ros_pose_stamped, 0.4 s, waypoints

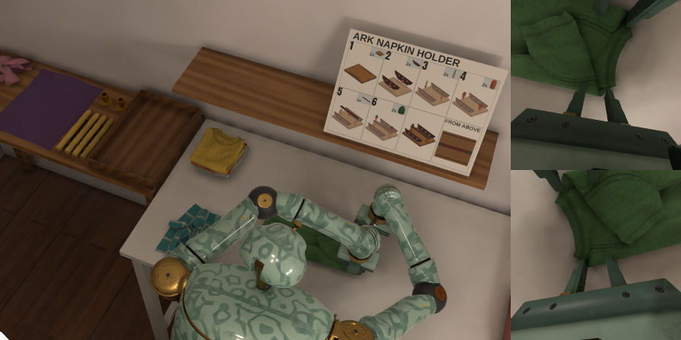R 592 -179 30, -4 17 -98, 0 99 17, 34. L 470 -177 30, 15 5 -99, 1 -100 -5, 34. Base. Camera -489 -245 1648, 58 23 -78, 38 -92 1
right_pose: {position: {x: 0.5921, y: -0.1794, z: 0.0299}, orientation: {x: 0.000, y: -0.996, z: -0.084, w: 0.020}}
right_gripper: {position: 0.0340}
left_pose: {position: {x: 0.4696, y: -0.1771, z: 0.0301}, orientation: {x: -0.997, y: -0.001, z: -0.075, w: 0.026}}
left_gripper: {position: 0.0342}
base: {forward: 0.0000, left: 0.0000, turn_left: 0.000}

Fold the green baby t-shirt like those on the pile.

right_pose: {position: {x: 0.5911, y: -0.1815, z: 0.0138}, orientation: {x: 0.000, y: -0.996, z: -0.087, w: 0.017}}
left_pose: {position: {x: 0.4726, y: -0.1769, z: 0.0150}, orientation: {x: -0.997, y: -0.002, z: -0.074, w: 0.020}}
base: {forward: 0.0002, left: 0.0001, turn_left: 0.000}
